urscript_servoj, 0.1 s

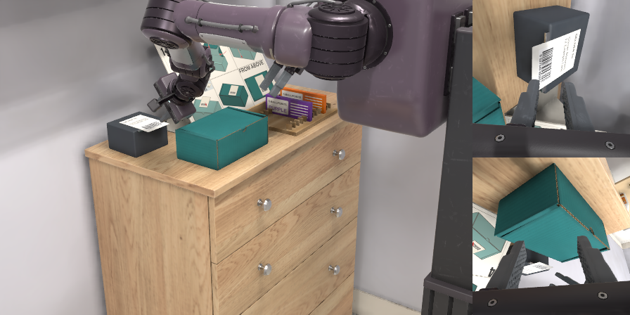R joints 83 73 -93 101 -47 15 63, 541 -262 1102, 33 52 -79, -85 53 0, 55. L joints 95 13 -124 78 -22 -28 52, 701 -14 1076, 76 -24 -60, 62 -3 79, 25. Torso joints 888. Base. Camera -451 1144 1647, 57 -72 -40, -79 -61 -2
servoj([1.4564, 1.2809, -1.6233, 1.7666, -0.8288, 0.2593, 1.1036]) # right
rq_move(126) # right
servoj([1.6598, 0.2328, -2.1581, 1.3584, -0.3882, -0.4900, 0.9066]) # left
rq_move(196) # left
set_torso([0.888])
set_base([0.000, 0.000, 0.0000])

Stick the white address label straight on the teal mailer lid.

servoj([1.4565, 1.2820, -1.6231, 1.7679, -0.8290, 0.2598, 1.1037]) # right
servoj([1.6247, 0.2052, -2.1568, 1.2873, -0.3669, -0.4678, 0.8818]) # left
rq_move(124) # left
set_base([0.000, 0.000, -0.0002])
